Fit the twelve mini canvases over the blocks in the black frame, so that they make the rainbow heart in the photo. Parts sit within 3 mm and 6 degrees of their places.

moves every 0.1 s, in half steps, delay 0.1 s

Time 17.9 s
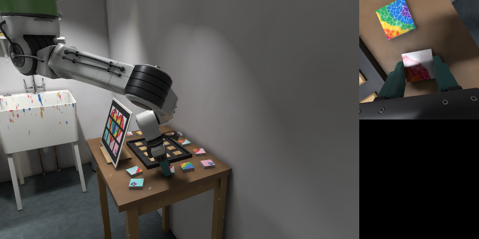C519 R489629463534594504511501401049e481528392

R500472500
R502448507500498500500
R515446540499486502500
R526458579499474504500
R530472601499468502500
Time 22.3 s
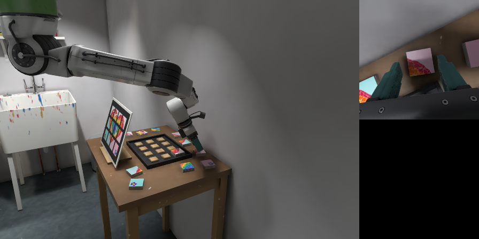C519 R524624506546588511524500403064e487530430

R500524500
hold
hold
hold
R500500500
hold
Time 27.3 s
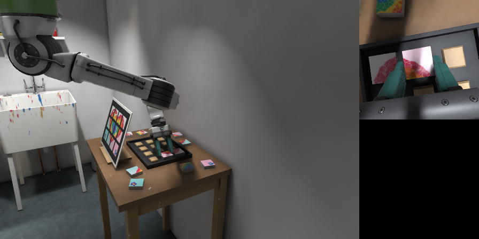C519 R484626495524588459414500449050e482543443

R500460500
R509448497502492501500
R524456490502478501500
R538470486501468502511
R543480484503464503500
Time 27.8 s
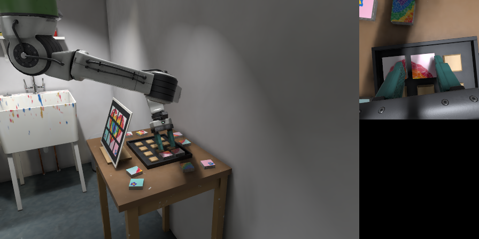C519 R489617493529589464422500438054e485535438

R545486482503462503500
R547490483503462503500
R548492485501464502500
R547494483501464502500
R547494483503464503500
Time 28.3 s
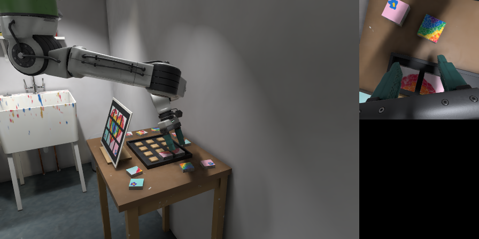C519 R501614489536590477447500415065e488528427

R547496483503462503500
R549496483501462502500
R547500483501464504500
R547502483501464504500
R547504483501464504500
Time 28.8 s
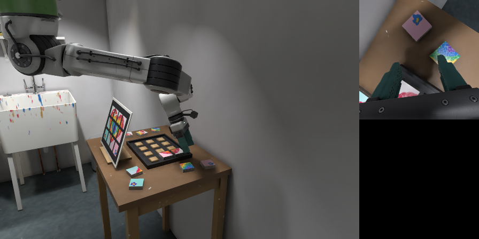C519 R514614485538592491478500402065e488523415

R547506483501462502500
R547508483501462504500
R547512483501464504500
R544516484501464504500
R540524485501462504500
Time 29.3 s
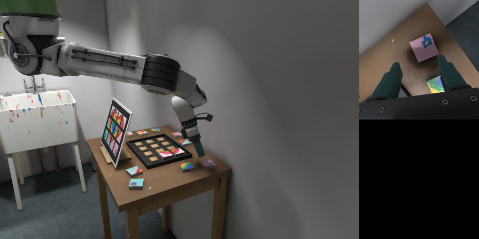C519 R526617480536593504512500401065e486523407

R535530488501462502500
R526526491499472502500
R512512495500486500500
R502502501
hold
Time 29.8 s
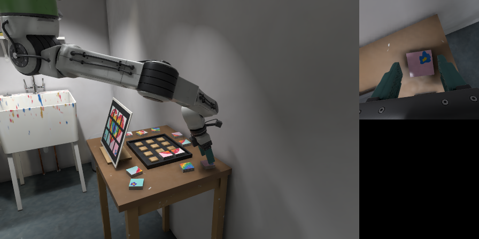C519 R532622478533594511532500405065e485526405

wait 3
R498500501
R498500501499500502500
hold
R500498500
hold
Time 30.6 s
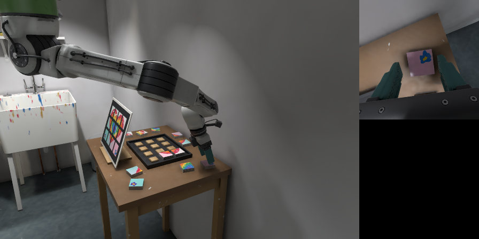C519 R531622479532594511531500405065e485526405

hold
R501516498501502498500
R501532496499504498500
R499536498
R500526500
hold
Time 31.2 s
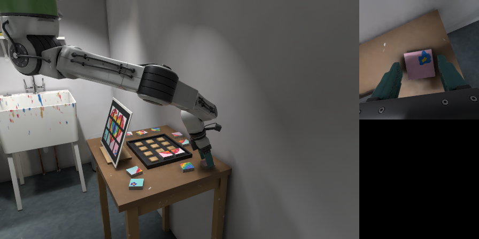C519 R531628478533594510530500405065e485530407

R500504500
hold
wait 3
R501498498
hold
hold
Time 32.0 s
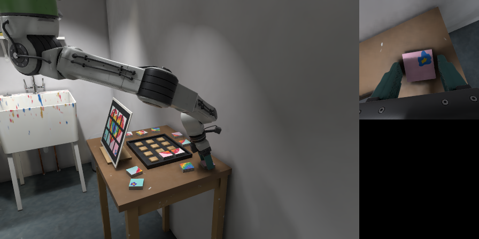C519 R532629478533594510530500405065e485531407

hold
R500500500500500500477
hold
hold
hold
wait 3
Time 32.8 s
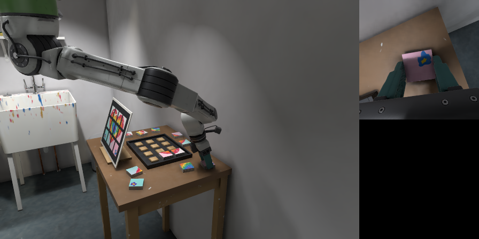C519 R532629478533594510530500405050e485531407

hold
R500484500500500500490
R500458500
R489446501502508501500
R470454503502522501500
R452468506500532500500
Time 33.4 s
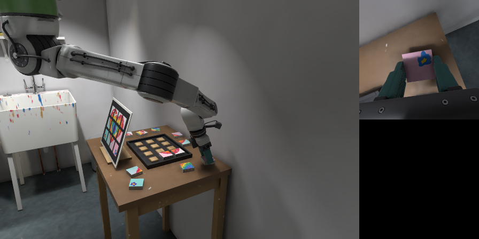C519 R530621478533594509526500403049e486525405

R445476509500536500500
R443482508500538500500
R441486507500538500500
R441490509500538500500
R439492509499536502500
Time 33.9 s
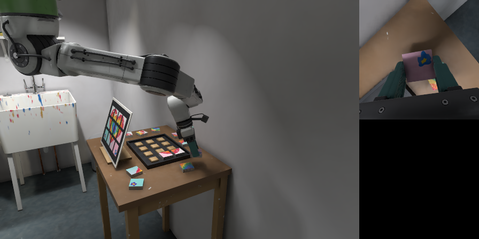C519 R515615480535594498493501400049e487523408

R439494509499536502500
R439494507500538500500
R441496507500538500500
R441496507498536499500
R439498509499536502500
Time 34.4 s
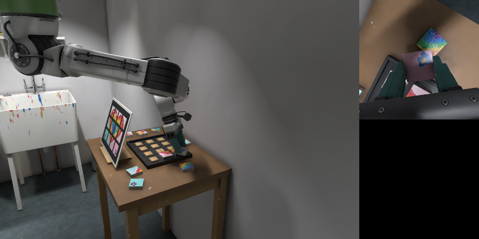C519 R500614482532594487460501408049e487526415

R439500509499536502500
R441502507500536500500
R441506509500536500500
R441508507500538500500
R439512507500538500500
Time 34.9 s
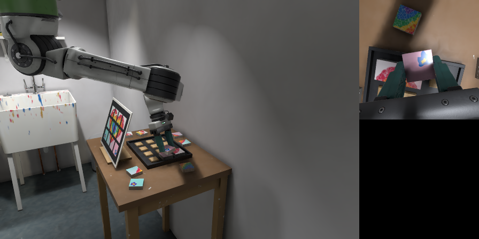C519 R484615485525594477432501427049e486534422

R444516506500536500500
R448524507500534500500
R463522506499528502500
R482512503
hold
